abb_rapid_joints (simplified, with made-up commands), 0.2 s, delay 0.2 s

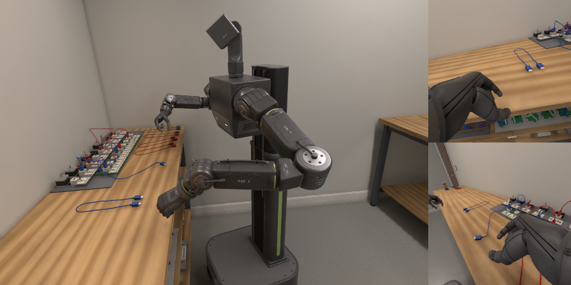R joints -42 57 45 126 110 -63 7, 337 -300 132, -16 68 -72, 97 23 0, 16, tips 12 19 104, 13 60 105, 5 37 62, -8 34 55, -18 33 50. L joints -21 66 11 122 72 -47 32, 425 298 50, -1 -48 -88, -100 0 1, 17, tips 12 -19 104, 13 -60 105, 5 -36 62, -8 -34 56, -18 -33 50. Torso joints 686. Base. Camera 486 995 526, -29 -89 -36, -94 33 -6
T_ROB_R: MoveAbsJ [-42.3,57.2,44.7,126.3,109.6,-63.2,7.4], v10, fine, tool0;
T_ROB_R: g_MoveTo 16.4;
T_ROB_R: Set_thumb [12.5,19.3,104.5];
T_ROB_R: Set_index [12.6,59.8,105.4];
T_ROB_R: Set_middle [5.4,36.8,62.2];
T_ROB_R: Set_ring [-8.0,33.8,55.2];
T_ROB_R: Set_little [-18.0,33.0,50.0];
T_ROB_L: MoveAbsJ [-21.4,66.0,10.7,122.1,72.2,-47.0,31.7], v10, fine, tool0;
T_ROB_L: g_MoveTo 16.5;
T_ROB_L: Set_thumb [12.4,-19.0,104.3];
T_ROB_L: Set_index [12.8,-60.0,105.4];
T_ROB_L: Set_middle [5.4,-36.4,62.1];
T_ROB_L: Set_ring [-8.3,-33.6,55.6];
T_ROB_L: Set_little [-18.0,-33.1,49.6];
Set_torso [685.5];
Set_base [0.0,0.0,0.0];

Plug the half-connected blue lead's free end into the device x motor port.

T_ROB_R: MoveAbsJ [-42.4,57.0,44.9,126.4,109.6,-63.3,7.4], v100, fine, tool0;
T_ROB_R: g_MoveTo 16.2;
T_ROB_R: Set_thumb [12.6,19.1,104.5];
T_ROB_R: Set_index [12.1,59.4,105.3];
T_ROB_R: Set_middle [5.3,37.0,62.2];
T_ROB_R: Set_ring [-8.1,33.8,55.3];
T_ROB_R: Set_little [-17.6,33.3,49.4];
T_ROB_L: MoveAbsJ [-21.5,66.0,10.8,122.2,72.2,-47.1,31.7], v200, fine, tool0;
T_ROB_L: g_MoveTo 16.8;
T_ROB_L: Set_thumb [12.2,-19.1,104.8];
T_ROB_L: Set_index [12.7,-60.0,105.4];
T_ROB_L: Set_middle [5.3,-36.0,62.5];
T_ROB_L: Set_ring [-8.3,-33.6,55.9];
T_ROB_L: Set_little [-17.8,-33.1,49.5];
Set_base [-11.3,-17.9,6.7];
